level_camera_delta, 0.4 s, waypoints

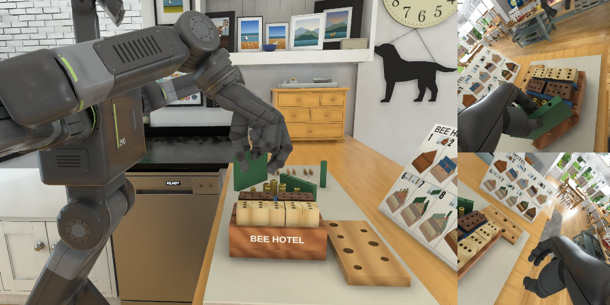R 47 140 509, 0 100 0, 100 0 -6, 28, tips 15 25 125, 23 68 125, 6 68 126, -10 40 66, -21 39 60. L 58 197 824, -3 100 -3, -67 0 74, 8, tips 16 -35 126, 21 -59 127, 5 -58 126, -10 -40 66, -21 -39 60. Base. Camera 404, -1 23 97, 100 2 0

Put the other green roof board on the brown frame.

R500500500500500500501t500500500m499500500r501500500l500500500 L500541500499498500492t501469487i499514496m500516491r500500500l500501500 B500500500
